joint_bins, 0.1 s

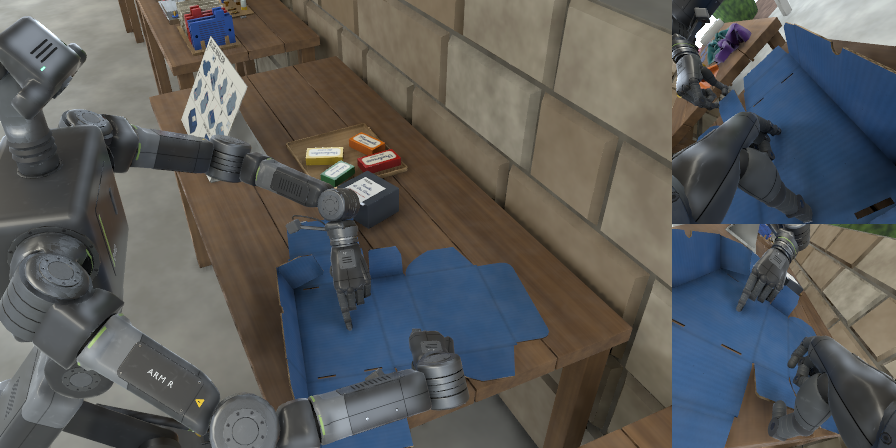R joints 53 30 -41 52 99 -74 -80, 573 -204 41, 6 26 -96, 19 95 26, 31, tips 14 15 107, 16 78 108, 6 44 74, -10 40 66, -22 39 60. L joints 60 24 -71 76 90 -62 -54, 479 24 12, 0 -1 -100, 6 100 -1, 74, tips 16 15 122, 15 -104 124, 6 -44 74, -10 -40 66, -21 -39 60. Torso joints 295. Base. Camera 322 -920 973, 13 78 -61, 98 -20 -6

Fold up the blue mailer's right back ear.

129 128 127 133 126 129 135 70 128 128 128 128 128 128 128 128 128 128 128 128 128 128 128 128 128 128 128 128 128 128 157 128 128 128 128 128 128 128 128 128 128 128 128 128 128 128 128 128 128 128
